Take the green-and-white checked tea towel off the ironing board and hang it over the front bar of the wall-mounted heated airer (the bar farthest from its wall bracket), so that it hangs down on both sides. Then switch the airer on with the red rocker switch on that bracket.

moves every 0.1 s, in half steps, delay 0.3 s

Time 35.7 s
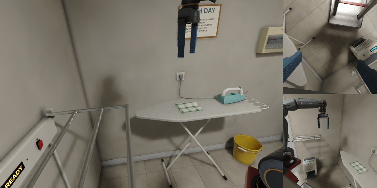C523 R549524410500600499439500420128e589480316

hold
R504508509500502500500
R513524524502504502500
R523542540505508503500
R530554553507512503500
R535564566507514505500
R538570571509516504500
R542570570509516504500
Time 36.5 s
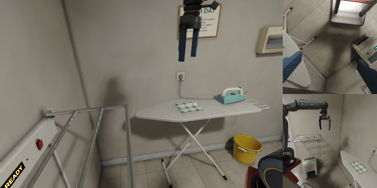C523 R553532418498600502435501424128e589481318

R540570571509516504500
R540570571509516504500
R538572571511514504500
R541572573511516504500
R540570571509516504500
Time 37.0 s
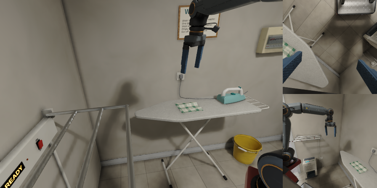C523 R564552438495599510424502435128e589482327

R540570571509516504500
R540570571509516504500
R540570571509514504500
R541570573511514504500
R540570571511516502500
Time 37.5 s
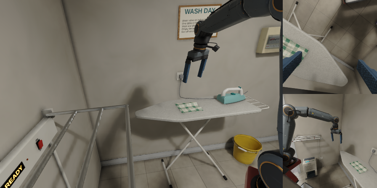C523 R576571457493598518415503447128e590485340

R540570571509516502500
R541570573509516504500
R541570573509516504500
R538570571509516504500
R540570571511514504500
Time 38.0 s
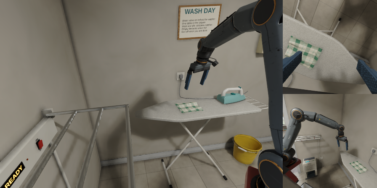C523 R587591477492596527408504460128e593491356

R543568572511514504500
R540568571509516504500
R541570573509516504500
R539570573511516504500
R538566569511514504500
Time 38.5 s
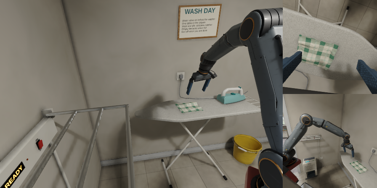C523 R598610496493593535403502474128e597503373

R534558560509514504500
R527546547507510503500
R518530533504506501500
R510514518
R504504507502502500500
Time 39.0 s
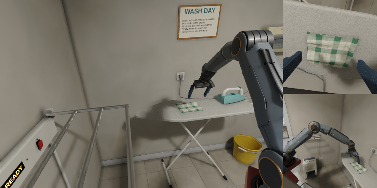C523 R608627513495591542401500487128e602517388

hold
R498500498
R498500498500500500486
R502508510
R506522525500500500460
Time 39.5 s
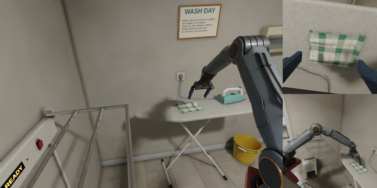C523 R609629515495590543401500489128e602519389

R510540543500498500460
R513554559500498500460
R516564570498498500469
R514568573498498500477
R512566565500498500500
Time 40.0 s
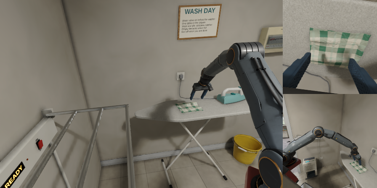C523 R611637524495590543401500488067e604530397

R507560552502498500500
R503554542
R500552535
R498546527
R498534519
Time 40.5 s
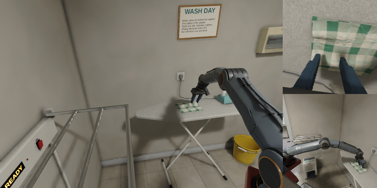C523 R614655540494591541401500486044e606560410

R498522511
hold
hold
hold
hold
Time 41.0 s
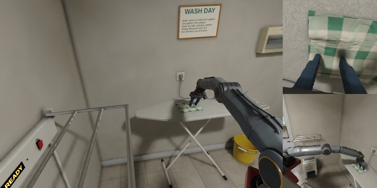C523 R614663544494591542401500486044e606574412

R500502502
R501506504
R501508504
R498508502
R500500500
hold
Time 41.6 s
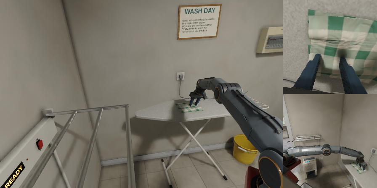C523 R614664545494591542401500486044e606576412

hold
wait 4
R500502500
R500504500500500500490
R498504500500500500490
R498504500500500500490
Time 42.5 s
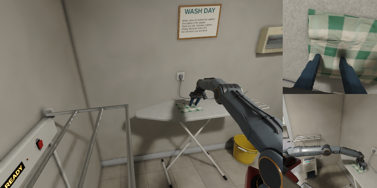C523 R614664545494591542401500486044e606576412

hold
R500506500500500500490
R500506500500500500490
R500506500500500500490
R500506500500500500490
R500506500500500500490
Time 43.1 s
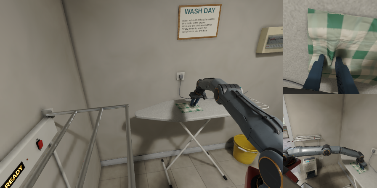C523 R614664545494590542401500486024e606576412

hold
R500506500498500500492
R500506500498500500492
hold
R500506500500500500495
hold
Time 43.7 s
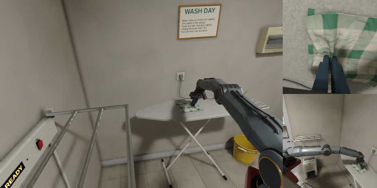C523 R614664545494591542401500486005e606577412

hold
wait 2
R496488493
R493466485
R488440476
R485428471
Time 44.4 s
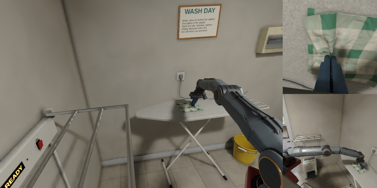C523 R613664545494591542401499486002e606574412

R483420469
R482420467
R482420465496500499500
R481418461494500499500
R478418456489500498500
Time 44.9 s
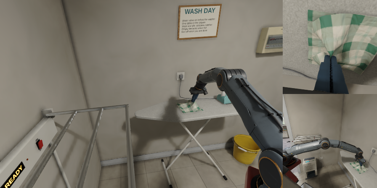C523 R610646538494590542401500486002e603548406

R477414450485500497500
R474414446483500498500
R475414444483500498500
R475412444483500498500
R474414446481500498500
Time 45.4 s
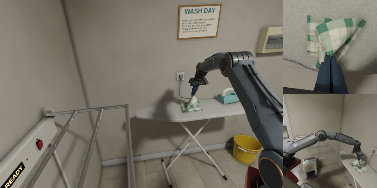C523 R604623526496594535401500486002e599530398

R474414446483500498500
R475414444484502500500
R473414443484500500500
R473416444483500498500
R474414446483500498500
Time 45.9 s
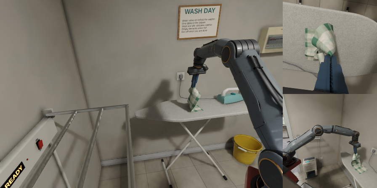C523 R597600511498598521401501487002e595519390

R476416446483500498500
R477422450484500500500
R478434458485500499500
R485454471489500498500
R489470480494500499500
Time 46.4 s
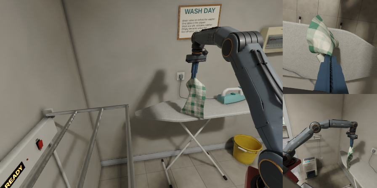C523 R590576496500600507401501487002e592514386

R496486491
hold
hold
hold
hold
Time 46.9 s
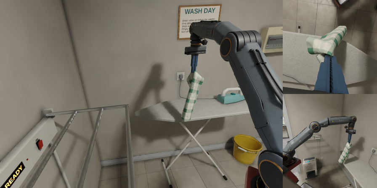C523 R588567490500600500401500487002e591515386

hold
hold
hold
hold
hold
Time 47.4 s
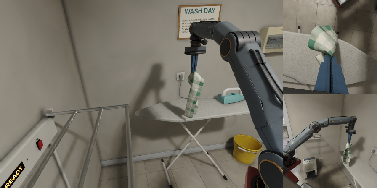C523 R588567490500600500401500487002e591515386

hold
hold
hold
hold
hold
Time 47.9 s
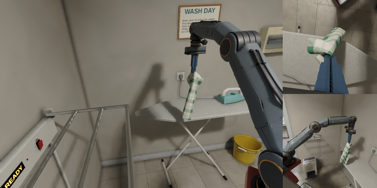C523 R588567490500600500401500487002e591515386

hold
hold
hold
R497498497
R489496480
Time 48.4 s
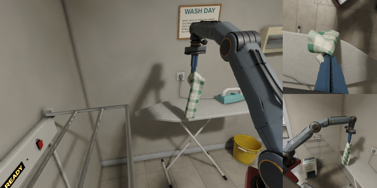C523 R588567490500600500401500487002e591515386

R479492460
R467486436
R457486419
R453484408
R450484405
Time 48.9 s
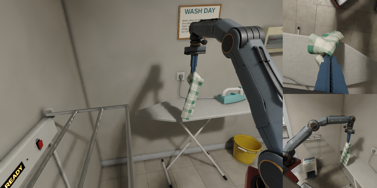C523 R584566484500600500401500487002e589505377

R452482402
R452482404
R450484405
R450484405
R450482405
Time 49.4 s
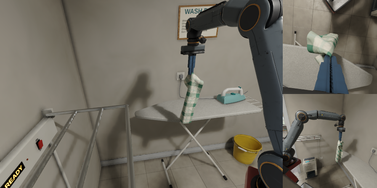C523 R571561459501600501401501487002e586489351

R450484405
R450484405
R452484404
R450484405
R450482405
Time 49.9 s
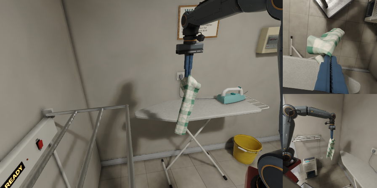C523 R558557433501600501401501487002e587482328

R450482405
R450482405
R450484407
R450484407497502503500
R450482405
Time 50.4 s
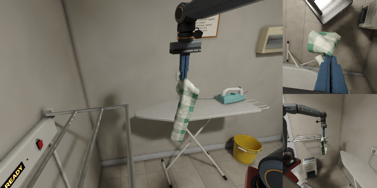C523 R544553406501600501401501487002e592480309

R448482405
R443484408
R437486412
R431488419
R422490427
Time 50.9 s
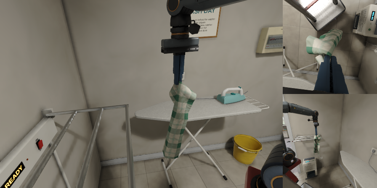C523 R531548380500600501401501488002e601481299

R417492439
R415494449
R411498460
R409500467
R406502474
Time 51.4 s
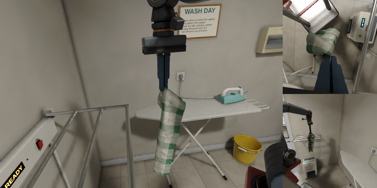C523 R511546360501600501401501488002e599480304

R405504480
R404510484
R406516484
R415530484
R426544488
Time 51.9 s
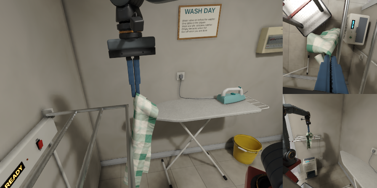C523 R486546352501600500401501488002e582481312

R443558492
R462566494
R478572495
R487574497
R496576501
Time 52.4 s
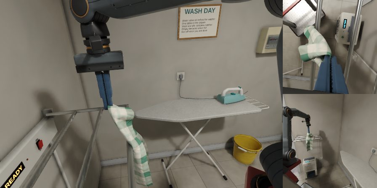C523 R467558349501600500401501488002e566484317

R500576502
R502574502
R502576500
R502576500
R500576500
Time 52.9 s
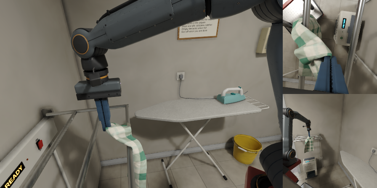C523 R464579348500600500401500488002e563485318

R500574500
R500570502
R502554502
R502536500
R500520500
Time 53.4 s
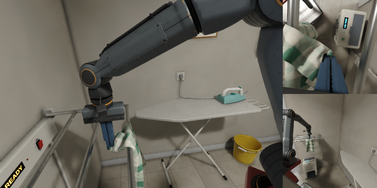C523 R465600348501600500401501488002e557487319

R498506500
hold
hold
hold
hold
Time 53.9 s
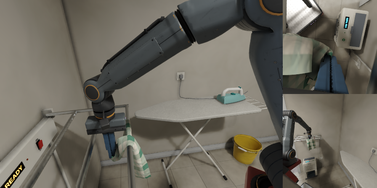C523 R465607348500600500401500488002e555488320

hold
hold
hold
hold
hold
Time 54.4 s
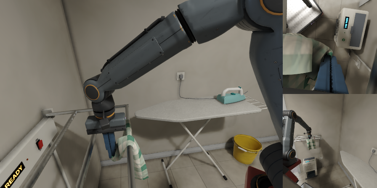C523 R465607348500600500401500488002e555487320

hold
hold
hold
hold
hold
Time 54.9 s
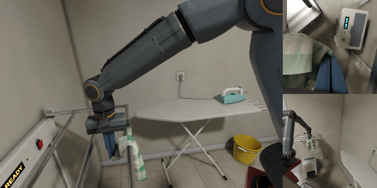C523 R465607348500600500401500488002e555487320

hold
R500500500500500500528
hold
hold
hold
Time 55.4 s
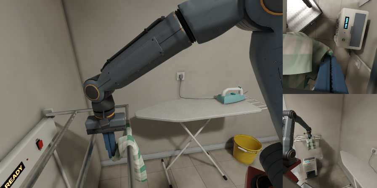C523 R465607348500600500401500488002e555488320

hold
hold
hold
hold
hold
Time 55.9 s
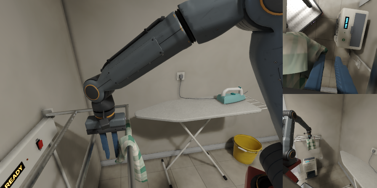C523 R465607348500600500401500488030e555488320

hold
hold
hold
hold
R500496500
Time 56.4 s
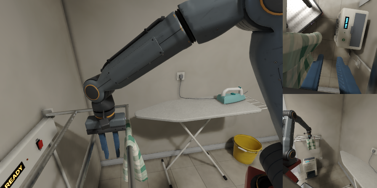C523 R465607348500600500401500488030e555488320

R500478500
R500454500
R502428500
R502410500
R498398500
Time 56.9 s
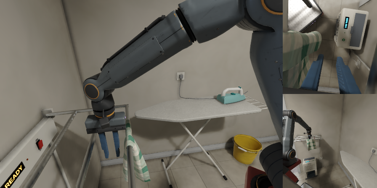C523 R465603348500600500401500488030e557487319

R495400503500498500500
R483414508500492502500
R470434513503486503500
R464460514505476505500
R466478514508468508500
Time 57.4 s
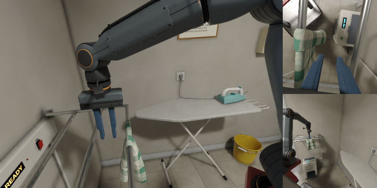C523 R464578349499600500401499487030e563485317

R462488515508464510500
R460492515508464510500
R457496518508464510500
R455498518508466510500
R453500519508466510500
